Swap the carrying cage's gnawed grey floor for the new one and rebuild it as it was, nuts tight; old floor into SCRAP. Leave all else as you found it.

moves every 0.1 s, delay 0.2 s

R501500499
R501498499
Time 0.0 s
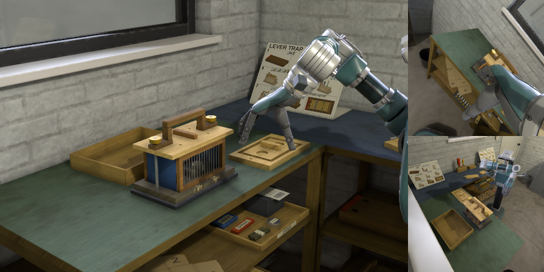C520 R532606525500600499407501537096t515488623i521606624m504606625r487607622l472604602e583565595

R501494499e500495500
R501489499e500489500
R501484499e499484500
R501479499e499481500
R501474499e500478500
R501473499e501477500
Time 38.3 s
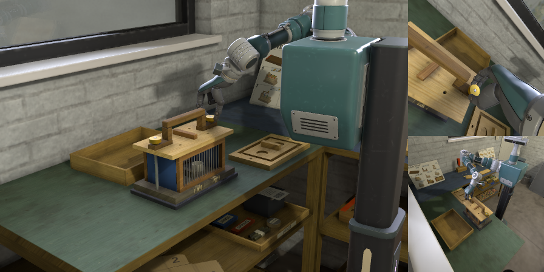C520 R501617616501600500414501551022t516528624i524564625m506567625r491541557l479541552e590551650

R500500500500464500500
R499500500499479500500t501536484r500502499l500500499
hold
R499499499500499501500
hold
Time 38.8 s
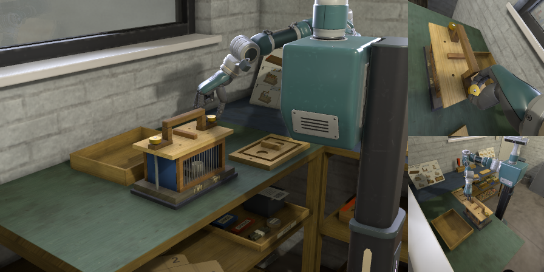C520 R501617616501600500401501487022t517528624i524564625m505566625r490542556l478542551e601554649

hold
R499500500500501500500t499524492i499489497m500489496
R498500500500502500500t499506498i500497499m500497499
R498499500501503500500t500499500i500501500m500501500
R499500499501504500500t500499500i499502500m500501500
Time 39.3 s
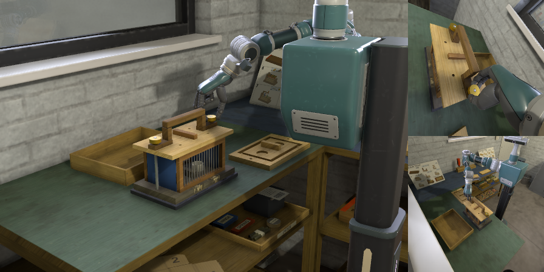C520 R501617616500600499401500488023t517528624i524565625m505566625r490543556l478542551e601554649

R499500499500508500500t500499500i499502500m500502500e501496500
R500500499500515500500t499499500i500502500m500503500
R500499498500528499500t499495500i500506500m500506500r500499502l500499501e491505502
R500499497500540500500t498495500i500506500m500504500r500497503l501497503
R500500498500549500500t498497500i500504500r500498506l500499504
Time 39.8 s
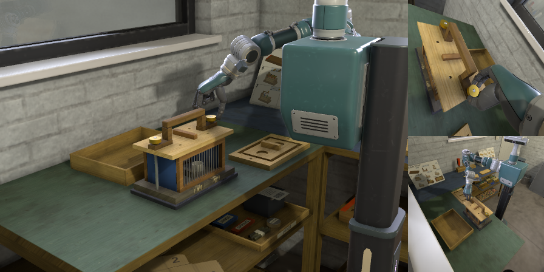C520 R501617617501600500401501511032t517523625i524569625m505570625r490543556l478542551e599554649

R500499498501553501500t498500500m501501500r500499504l500499503
R500499498501556500500l501499506
R500499498501557500500r500500502e437490495
R500500498500558500500
R500500498500557499500r500500502e442486485
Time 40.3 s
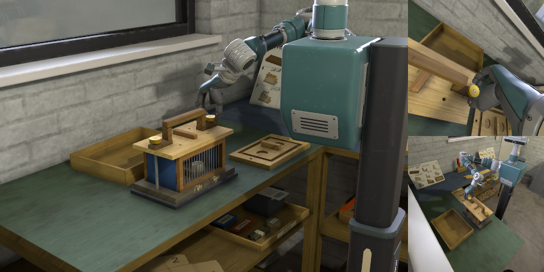C520 R501617617500600499448500586038t515520625i524573625m506573625r490541562l479539558e575552650

R501500498500543499500r500500502e458482485
R501498499501522499500r500500502
Rr500500502
hold
hold
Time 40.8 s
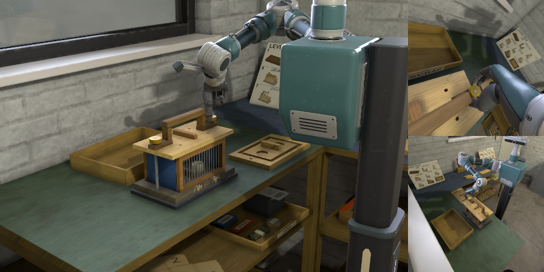C520 R501617617500600500505500600038t515520625i524573625m506573625r490540565l479539559e558547645

hold
Rt500504500i500497500m500497500
R501500498500498500500t500510500i500492500m500492500
R501500498500497500500t500504499i500499500m500499500
R501499498500496500500t501515496i499493498m500493498r500500498l500501499
